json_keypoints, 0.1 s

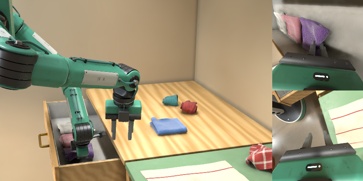R 470 -432 320, -2 17 -99, 98 -18 -5, 40. L 386 42 37, -1 64 -77, 0 -77 -64, 14. Base. Camera 203 -1596 846, 25 92 -30, 97 -26 0
{"right": {"points": [472.7, -451.7, 438.6, 440.9, -426.2, 321.8, 500.1, -437.3, 318.8]}, "left": {"points": [386.4, -34.7, 129.8, 385.7, 28.5, 26.3, 385.7, 54.9, 48.2]}, "base": [0.0, 0.0, 0.000]}

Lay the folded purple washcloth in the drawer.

{"left": {"points": [385.9, -34.3, 129.9, 385.1, 25.1, 23.4, 385.2, 59.3, 51.6]}}
